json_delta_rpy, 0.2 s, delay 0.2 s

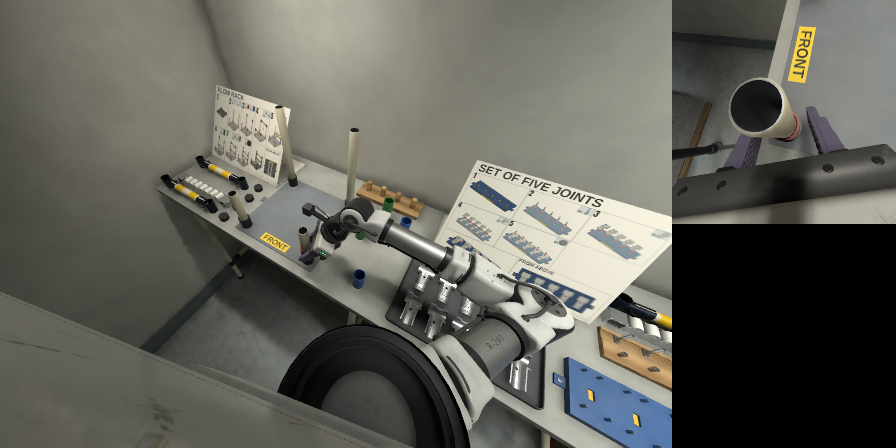R 565 213 67, -8 61 -79, 99 13 0, 54. Base. Camera 243 23 621, 61 19 -77, 29 -96 0

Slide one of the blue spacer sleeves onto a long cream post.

{"arm": {"position": {"x": 1.7, "y": -21.2, "z": 22.6}}}
